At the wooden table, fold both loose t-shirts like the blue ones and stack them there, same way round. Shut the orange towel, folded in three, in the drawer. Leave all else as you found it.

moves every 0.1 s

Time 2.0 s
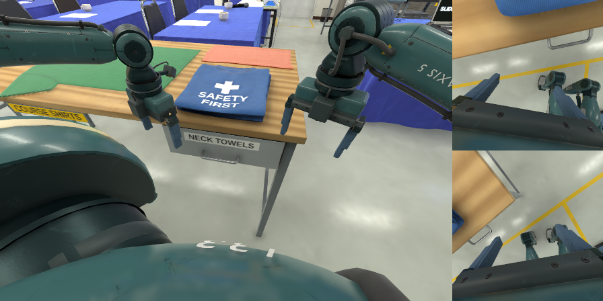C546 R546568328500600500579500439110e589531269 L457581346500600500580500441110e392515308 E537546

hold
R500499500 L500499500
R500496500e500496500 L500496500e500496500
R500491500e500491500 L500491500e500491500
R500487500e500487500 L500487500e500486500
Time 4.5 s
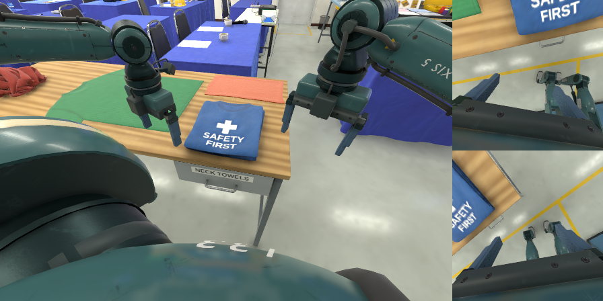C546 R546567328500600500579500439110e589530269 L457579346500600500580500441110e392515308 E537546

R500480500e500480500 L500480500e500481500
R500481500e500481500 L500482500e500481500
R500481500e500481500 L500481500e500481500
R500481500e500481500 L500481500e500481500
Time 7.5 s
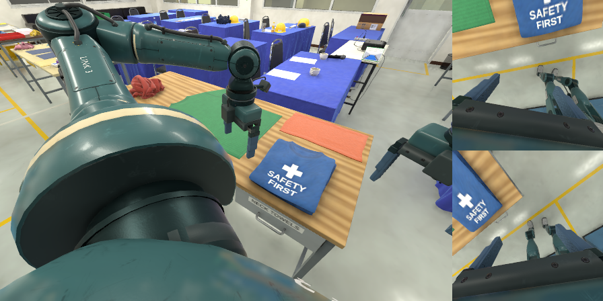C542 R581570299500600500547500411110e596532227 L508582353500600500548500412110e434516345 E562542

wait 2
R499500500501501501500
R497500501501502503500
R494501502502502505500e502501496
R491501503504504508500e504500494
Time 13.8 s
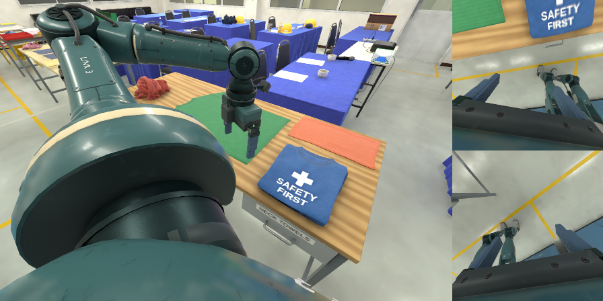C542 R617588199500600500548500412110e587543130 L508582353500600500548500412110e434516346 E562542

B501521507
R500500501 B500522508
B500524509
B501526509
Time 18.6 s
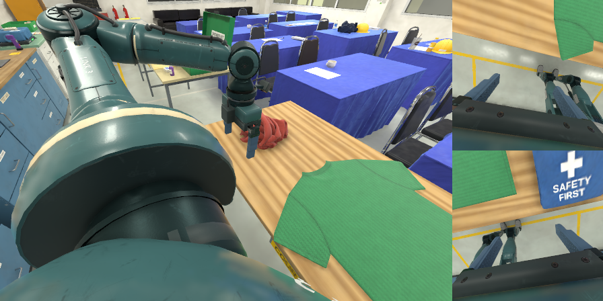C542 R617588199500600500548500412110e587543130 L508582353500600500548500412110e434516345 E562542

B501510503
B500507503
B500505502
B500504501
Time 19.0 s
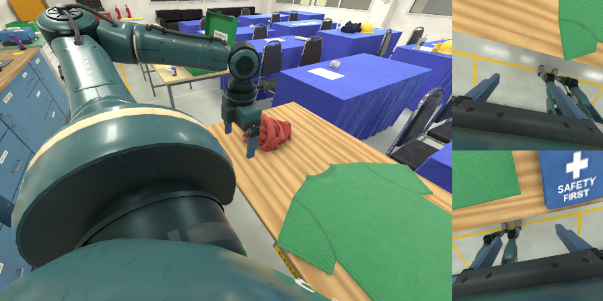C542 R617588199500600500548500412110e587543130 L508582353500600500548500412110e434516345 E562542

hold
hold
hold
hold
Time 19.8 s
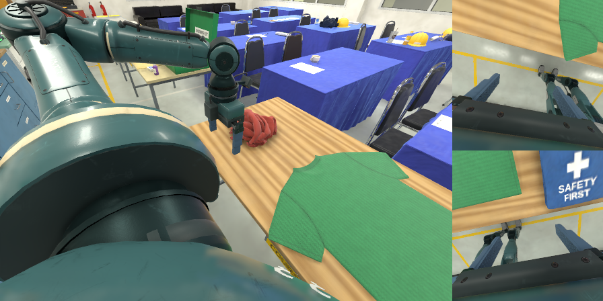C543 R620588214500600500559500419110e599543142 L493582353500600500559500419110e420516336 E554543

E373521
E360522
E360522
E374520
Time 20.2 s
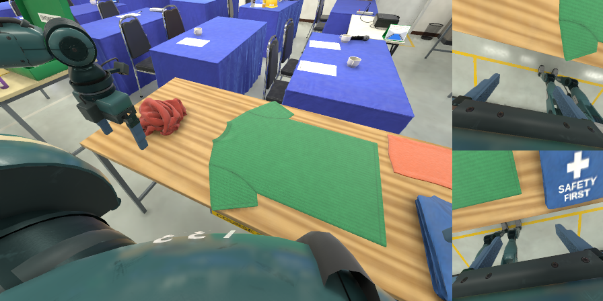C548 R614586275500600500590500457110e630541202 L436580336500600500590500457110e380514287 E526548

E398517
E433511
hold
hold
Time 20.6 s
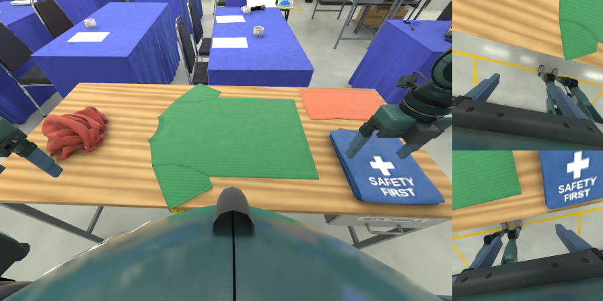C552 R586585321500600500600500499110e631540261 L398579301500600500600500499110e368513232 E501552

hold
hold
hold
hold
R500502501500500500493 L502502501500500500493
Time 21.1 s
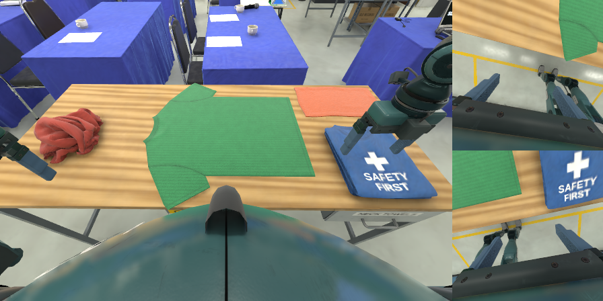C552 R584585322500600500600500500110e631540263 L397579299500600500600500501110e368513230 E500552

R497512504502500500500 L511514504502500500500
R495524508505500500489 L521526508504500500487
R494529511506500500500 L526531510505500500500
R494529511506500500493 L527532511505500500493
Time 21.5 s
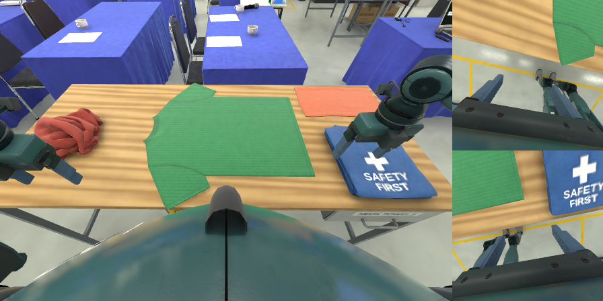C552 R582595326500600506600500500092e630542264 L407590302500600506600500501092e366520236 E500552

R494529511506500500500 L527532511505500500500
R494529511506500500492 L527531511506500500493
R494529510506500500500 L527531510506501500500
R495528510506500500493 L527532510505501500493
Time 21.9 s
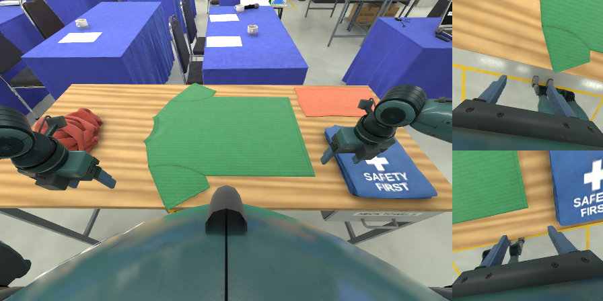C552 R580608331500599515600500500076e629547265 L419605307500599514600500500078e365540246 E500552

R495528511506500500500 L527532510505500500500
R494529511506500500493 L526531511505500500493
R494529510506500500500 L526531511505500500500
R494528510506500500493 L527532510506500500494
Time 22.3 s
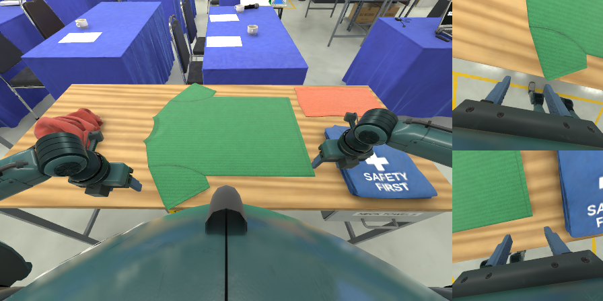C552 R578620335500597522600500500066e627552268 L429617311500598520600500500068e370561253 E500552

R495528511506500500500 L527532510506500500500
R495529511506500500492e494511507 L527531511505500500493
R494529510506500500500e494511507 L527531511505500500500
R494528511506500500493 L527531511505500500493
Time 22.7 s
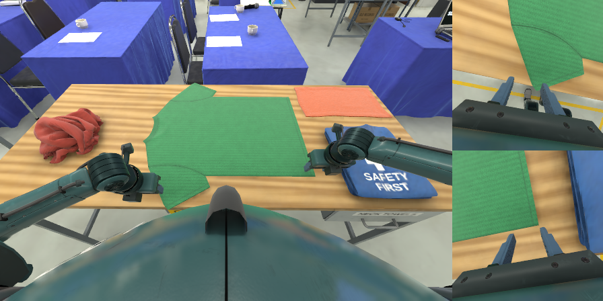C552 R575634340500595532600500500047e625557271 L443633316500596529600500500051e380578258 E500552

R494528510506500500500 L527532510505500500500e522526507
R495526510505500500500 L525530509505500499500
R497516506503500500500 L515518506
L505505502501501500500
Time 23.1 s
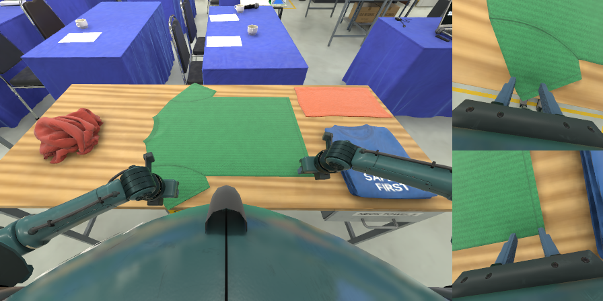C552 R573643343501593537600500500044e621563273 L451643319500594534600500500048e388587260 E500552

R500500500
hold
L500501500
R501504502 L500505500
R502509504 L501509500
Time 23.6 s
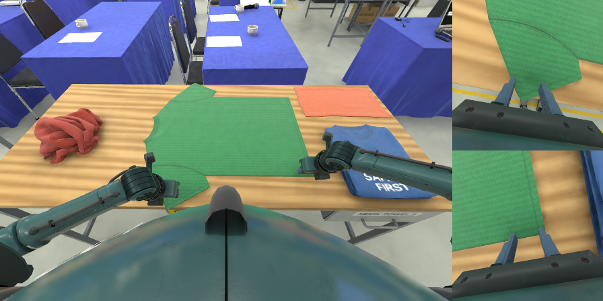C552 R573643344501593537600500500044e621563273 L452643319500594534600500499048e388587260 E500552

R503512505 L501511500
R502511505 L501511499
R502506503 L501507499
R501502501 L500502500
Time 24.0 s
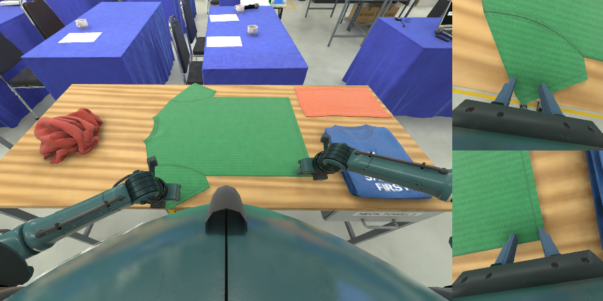C552 R574648346501593537600500500044e620565274 L452648319500594534600500499048e389589259 E500552

hold
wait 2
R500502500 L500501501
R500503501 L500502501
R500503501 L500503501
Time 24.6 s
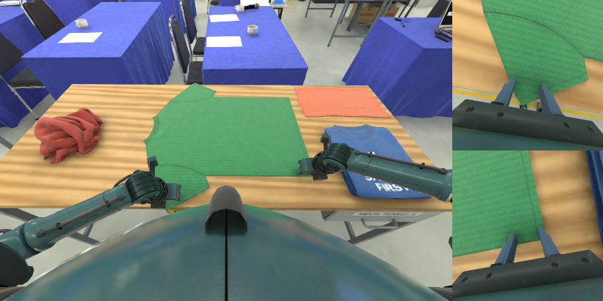C552 R574648346500593537600500500044e620565274 L452648319500594534600500499048e389589259 E500552

L500503501
R500503500500500500500 L500502501
L501502501
L501502501
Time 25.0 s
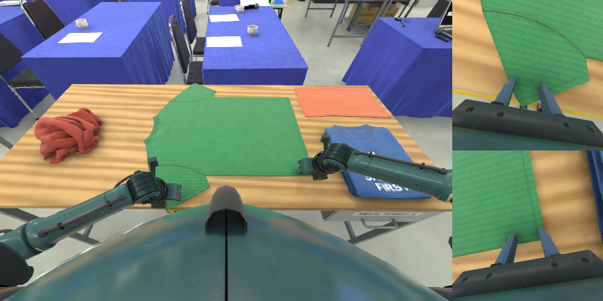C552 R574648346500593538600500500044e620565274 L452649320500594534600500499048e390589259 E500552

L500502501
R500504500 L500502501
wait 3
L500502501
hold
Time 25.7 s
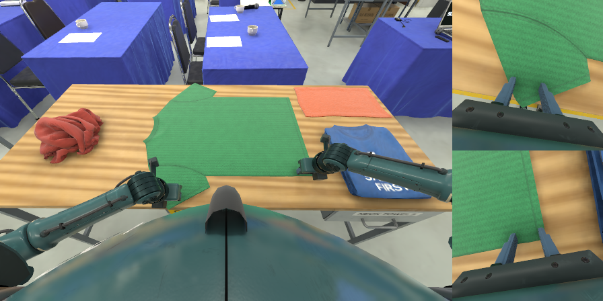C552 R574648346500593538600500500044e620565274 L452650320500594534600500499048e390589259 E500552

R500503500
L500502501500499500500
hold
R500504500500500500494 L500502500500500500493
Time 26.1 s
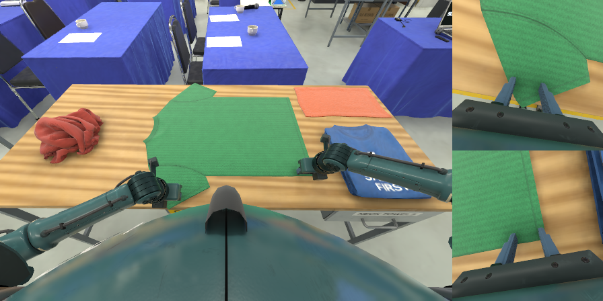C552 R574648347500593538600500500044e620565274 L452650320501594534600500500047e390590259 E500552

R499503500 L500503500
R499503500499500499490 L499503501500500501490
R498504500
R498504500500500499494 L499503500500500500494
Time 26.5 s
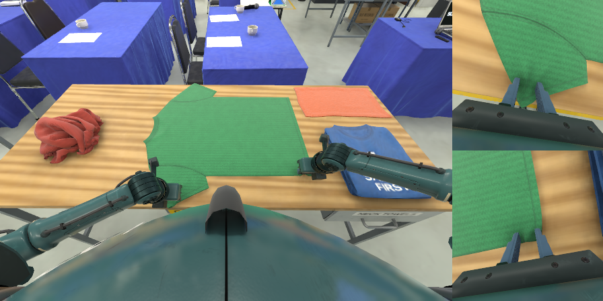C552 R573648347500593538600500500027e619566275 L452650320501594535600500499029e390590259 E500552

R497503500
R498503499499501500494 L499503500499500501493
R497504500
R498504500500500500493 L499503499499500500493
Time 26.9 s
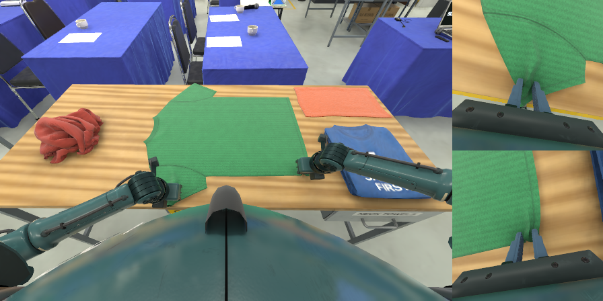C552 R572648347500593538600500499015e619566275 L452650320501594534600500499016e390590259 E500552

R497504500
R497503499499500499496 L499503500500500501495
R496504499
R496504500499500500495 L499504500499500501495
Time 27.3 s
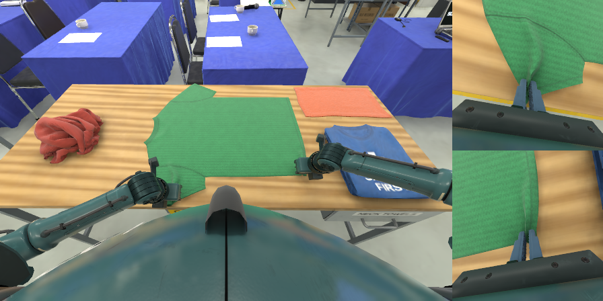C552 R571648347501593538600499499006e618567276 L452650321501594535600500499005e390590259 E500552

R496504499
R497503499 L499503499
R497504500
R498504500 L499504500
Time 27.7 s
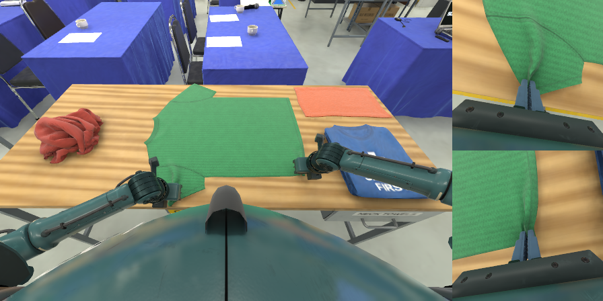C552 R570648347501593537600500499004e618567276 L452650320500594534600500499004e390590259 E500552

hold
hold
R499503499
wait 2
R500497492497500501500 L500496492497500500500
R501491485495499501500 L501489485494500500500
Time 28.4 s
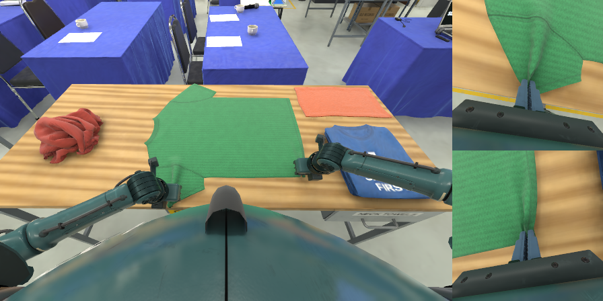C552 R570647344500594535600500500004e618566275 L452648318501595532600500499004e390589259 E500552

R502488483494500500500 L503486482493500500500
R501490482493500500500 L502487481492499500500
R500493481493500500500 L502489481492500500500
R500495481493500500500 L502491480492500500500
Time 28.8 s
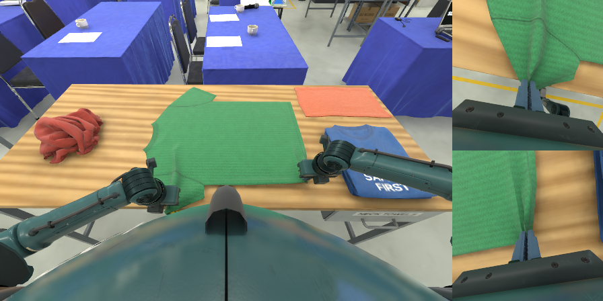C552 R570643336499597526600501500004e621563273 L453643310501598521600499500004e389588259 E500552

R500496480493500500500 L502492479493500501500
R500495479493500500500 L502492478493500501500
R500496479493500500500 L501493478493500500500
R500497479492500500500 L501493477492500500500
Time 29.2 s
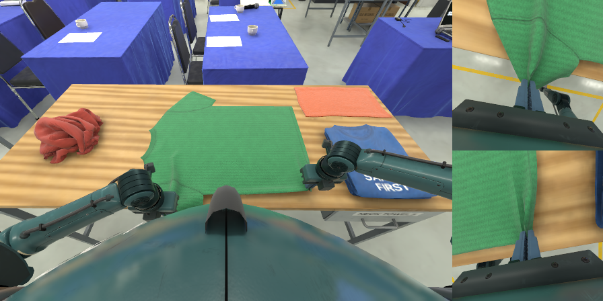C552 R570641328499599517600501500004e623561271 L454640302500599512600500500004e388588259 E500552

R500497478492500499500 L502494476492500500500
R500497477493500499500 L502494477493500500500
R500497476493500500500 L501495476493500500500
R500498476493500500500 L501496475493500500500
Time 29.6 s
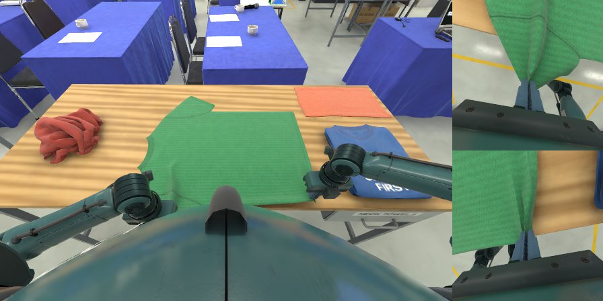C552 R570640317500600505600500500004e625560269 L455637290500600499600500500004e388588257 E500552

R500498475493500500500 L501497474492500500500
R500499474492500500500 L501497474492501500500
R500499474492500500500 L501498473493500500500
R500499475493500500500 L501499474493500500500
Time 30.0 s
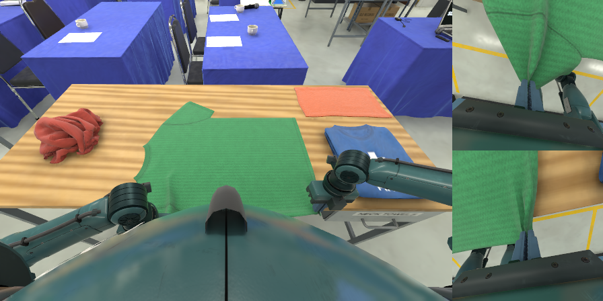C552 R570639305500600493600500500004e626559266 L455636278500599489600500500004e387588254 E500552

R500499485 L500500483
R500500495498501500500
L500500500
R500500501500500500500
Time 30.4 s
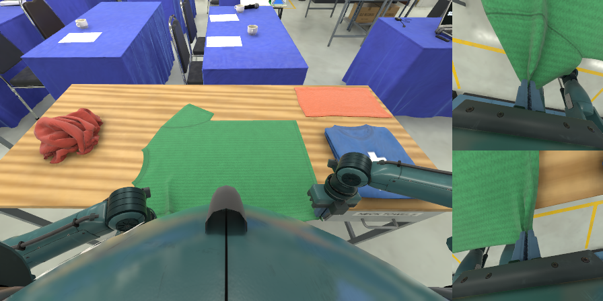C552 R570639303499600491600500500004e627558265 L455636275500599486600500500004e386588253 E500552

Re500497502
hold
hold
hold
hold
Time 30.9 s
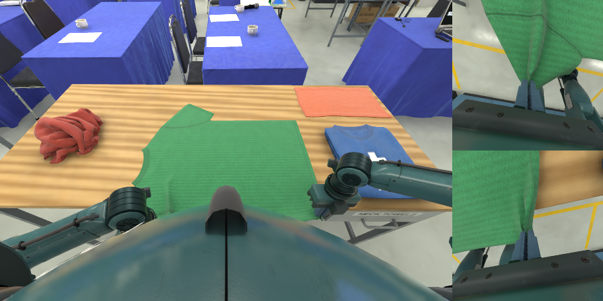C552 R570639303500600491600500500004e627558266 L455636275500599486600500500004e387588253 E500552

R500498500499500500500 L501490505499500500500e501499510
R500496501497500500500 L501481510e501495519
R501496502496500500500 L501478514498501501500e499493524
R500496502497500499500 L500479514e499490525
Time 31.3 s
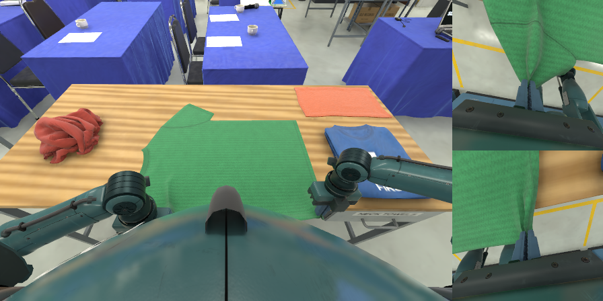C552 R570638303500599487600500500004e626557266 L456628280500599484600500499004e387586260 E500552

R500496502497500499500 L500479515498500500500e499487525
R500496502496500500500 L500480516e499486523
R500497502496500500500 L500482517498500500500e500486522
R500497502497500500500 L500484517498500500500e500485522
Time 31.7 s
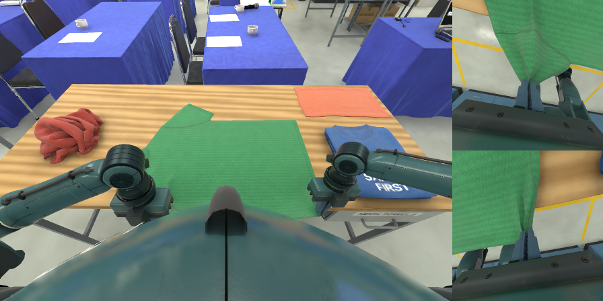C552 R570636304500598482600500500004e625558269 L456620287500598482600500499004e387580270 E500552

R500497502497500500500 L501484518498500500500e501484522
R500497502496500500500 L500485519497500500500e501484521
R500497503496500500500 L500486521e502484519
R500498503496500500500 L501486521498500500500e502484518
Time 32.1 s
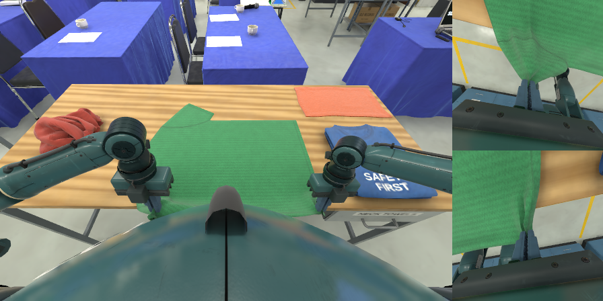C552 R570635305500597476600500500004e624558270 L456613296500598478600500499004e387573279 E500552

R500498503497500499500 L501487522498500500500e503483518
R500498502497500500500 L500489521498500500500e503484516
L500493514e501490509
hold
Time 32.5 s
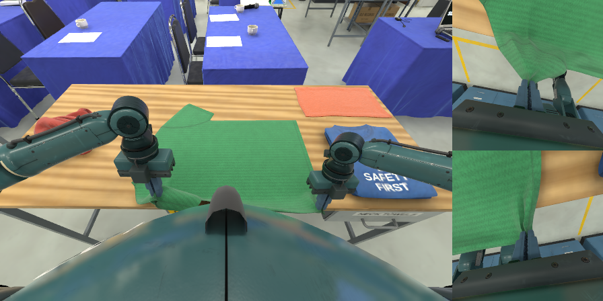C552 R570634306500596473600500500004e623559272 L456609303500597476600500500004e388567285 E500552

L500500500500500500500
hold
hold
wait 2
B508500500
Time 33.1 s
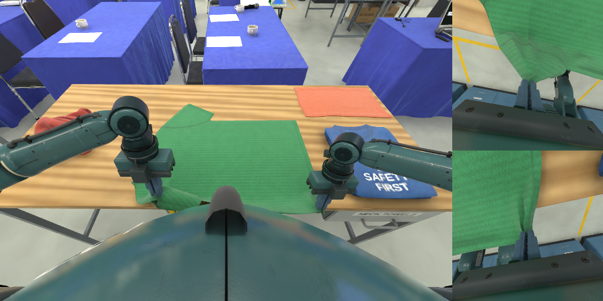C552 R570635306500596473600500500004e623559272 L456610303500597476600500500004e388567286 E500552

B522500500
R500501502 B537500500
B548500500
B553500500
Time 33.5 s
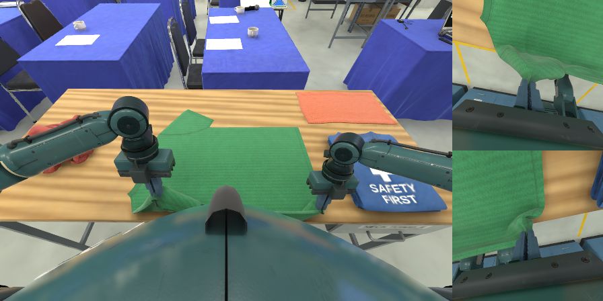C552 R570635306500596473600500500004e623559272 L456610303500597476600500500004e388567286 E500552

B552500500
B545500500
B532500500
B516500499
